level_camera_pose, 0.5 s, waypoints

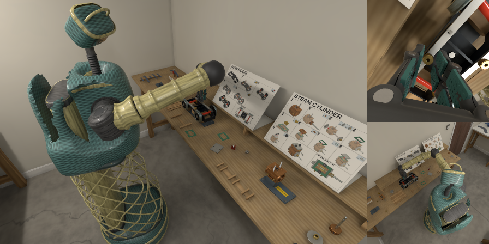R 113 761 1317, 1 100 -1, -62 0 -78, 24. Base. Camera 883, -2 60 80, 100 4 0
R528690579501600499438500422024 B500500500

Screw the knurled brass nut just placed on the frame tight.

R528690579501600499536499407024
